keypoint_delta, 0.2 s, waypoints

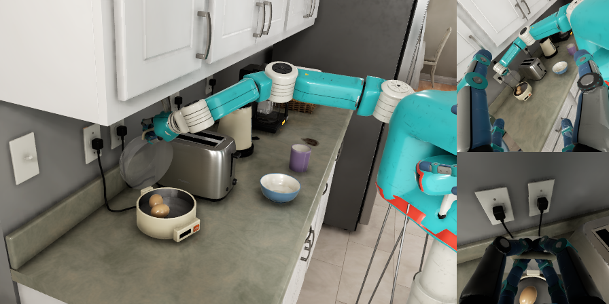R -195 449 1063, -68 48 56, 71 62 33, 3, tips 0 -9 121, 7 0 121, 0 7 121, -7 0 120. L 403 250 599, -40 19 90, 87 -21 44, 126, tips 0 73 123, 73 0 123, 0 -73 123, -73 0 123. Camera 726, 3 42 91, 100 -8 0

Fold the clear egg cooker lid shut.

R533504472506512498500505495t500504498i496500497m500495498r504500498 L500500500
